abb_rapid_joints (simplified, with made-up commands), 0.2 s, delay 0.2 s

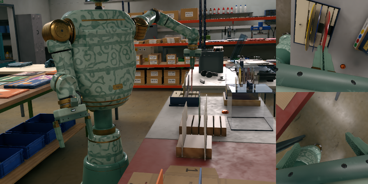R joints 10 -5 31 118 129 136 97, 374 -376 132, 30 0 -96, 0 -100 0, 110. L joints 64 127 -99 87 131 -73 -82, 35 710 243, -2 -2 -100, 82 58 -3, 1. Torso joints 490. Base. Camera 1324 -907 524, -74 65 -21, 67 75 -4
T_ROB_R: MoveAbsJ [9.6,-5.5,31.5,117.8,129.2,136.2,97.0], v10, fine, tool0;
T_ROB_R: g_MoveTo 110.0;
T_ROB_L: MoveAbsJ [63.8,126.7,-99.1,86.5,131.4,-73.2,-81.6], v10, fine, tool0;
T_ROB_L: g_MoveTo 1.1;
Set_torso [490.4];
Set_base [0.0,0.0,0.0];

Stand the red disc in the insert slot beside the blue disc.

T_ROB_L: MoveAbsJ [65.4,125.3,-101.7,83.5,131.1,-72.2,-83.9], v60, fine, tool0;
T_ROB_L: g_MoveTo 0.1;
Set_base [-0.1,0.2,0.0];
